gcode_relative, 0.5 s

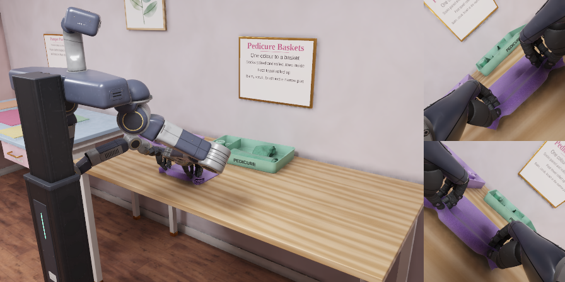R 493 -90 39, 25 3 -97, 95 17 26, 2, tips 17 38 124, 22 55 126, 4 55 125, -13 49 122, -28 51 109. L 493 72 39, 26 -4 -97, -95 18 -26, 0, tips 16 -40 124, 21 -56 126, 4 -54 125, -13 -48 122, -28 -50 109. Base. Camera -721 -1155 751, 75 58 -32, 61 -79 -2

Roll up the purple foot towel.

T1 G91 G1 X4.9 Y0.2 Z12.9 A0.2 B7.5 C-0.2 S0.0
T2 G91 G1 X4.9 Y-0.4 Z12.1 A-0.1 B7.5 C0.1 S0.0
